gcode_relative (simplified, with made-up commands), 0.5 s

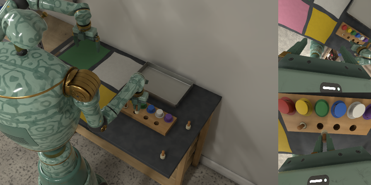R 344 -334 101, -1 1 -100, 5 -100 -1, 13. L 410 -39 389, 0 0 -100, 0 -100 0, 110. Base. Camera -640 -722 1413, 62 24 -75, 36 -93 0

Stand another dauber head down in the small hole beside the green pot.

T1 G91 G1 X16.8 Y13.3 Z-14.0 A0.0 B0.1 C0.3 S6.6
